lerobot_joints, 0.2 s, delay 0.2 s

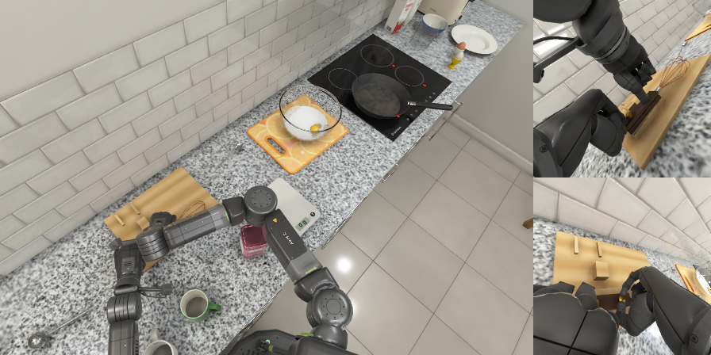R joints 91 44 -86 90 52 -104 105, 559 -322 47, 0 -1 -100, 43 -90 1, 3, tips 17 34 106, 20 59 109, 7 44 63, -10 41 57, -22 41 52. L joints 82 -5 -85 56 77 -21 1, 591 -250 55, 25 -45 -86, -42 74 -52, 0, tips 21 -44 80, 17 -51 125, 6 -44 75, -10 -40 66, -22 -38 60. Torso joints 272. Base. Camera 211 -42 1046, 8 -52 -85, -95 -30 10
{"right_j1.pos": 90.5, "right_j2.pos": 44.1, "right_j3.pos": -85.8, "right_j4.pos": 90.3, "right_j5.pos": 52.2, "right_j6.pos": -104.2, "right_j7.pos": 105.1, "right_grip.pos": 3, "right_thumb_x.pos": 17.0, "right_thumb_y.pos": 33.6, "right_thumb_z.pos": 106.3, "right_index_x.pos": 19.9, "right_index_y.pos": 59.2, "right_index_z.pos": 108.9, "right_middle_x.pos": 6.7, "right_middle_y.pos": 44.4, "right_middle_z.pos": 62.9, "right_ring_x.pos": -9.8, "right_ring_y.pos": 41.4, "right_ring_z.pos": 57.1, "right_little_x.pos": -21.5, "right_little_y.pos": 40.6, "right_little_z.pos": 51.9, "left_j1.pos": 82.0, "left_j2.pos": -4.6, "left_j3.pos": -84.9, "left_j4.pos": 56.4, "left_j5.pos": 77.0, "left_j6.pos": -20.5, "left_j7.pos": 0.6, "left_grip.pos": 0, "left_thumb_x.pos": 21.4, "left_thumb_y.pos": -44.0, "left_thumb_z.pos": 80.4, "left_index_x.pos": 16.7, "left_index_y.pos": -50.7, "left_index_z.pos": 125.3, "left_middle_x.pos": 5.7, "left_middle_y.pos": -44.0, "left_middle_z.pos": 74.7, "left_ring_x.pos": -10.1, "left_ring_y.pos": -40.3, "left_ring_z.pos": 65.9, "left_little_x.pos": -22.0, "left_little_y.pos": -38.4, "left_little_z.pos": 60.1, "t1.pos": 272.1, "forward.pos": 0.0, "left.pos": 0.0, "turn_left.pos": 0.0}

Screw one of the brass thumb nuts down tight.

{"right_j1.pos": 90.5, "right_j2.pos": 44.0, "right_j3.pos": -85.6, "right_j4.pos": 90.1, "right_j5.pos": 52.3, "right_j6.pos": -104.1, "right_j7.pos": 105.1, "right_grip.pos": 0, "right_thumb_x.pos": 19.3, "right_thumb_y.pos": 41.5, "right_thumb_z.pos": 102.3, "right_index_x.pos": 20.9, "right_index_y.pos": 49.2, "right_index_z.pos": 103.9, "right_middle_x.pos": 6.7, "right_middle_y.pos": 45.1, "right_middle_z.pos": 62.4, "right_ring_x.pos": -9.8, "right_ring_y.pos": 42.4, "right_ring_z.pos": 56.1, "right_little_x.pos": -21.5, "right_little_y.pos": 41.6, "right_little_z.pos": 50.9, "left_j1.pos": 81.1, "left_j2.pos": -5.2, "left_j3.pos": -85.4, "left_j4.pos": 55.0, "left_j5.pos": 77.7, "left_j6.pos": -20.8, "left_j7.pos": -0.9, "left_grip.pos": 0, "left_thumb_x.pos": 21.4, "left_thumb_y.pos": -44.1, "left_thumb_z.pos": 80.5, "left_index_x.pos": 16.7, "left_index_y.pos": -49.8, "left_index_z.pos": 124.3, "left_middle_x.pos": 5.7, "left_middle_y.pos": -44.0, "left_middle_z.pos": 74.7, "left_ring_x.pos": -10.2, "left_ring_y.pos": -40.3, "left_ring_z.pos": 66.6, "left_little_x.pos": -21.9, "left_little_y.pos": -38.4, "left_little_z.pos": 60.0, "t1.pos": 271.4, "forward.pos": 0.0, "left.pos": 0.1, "turn_left.pos": 0.0}
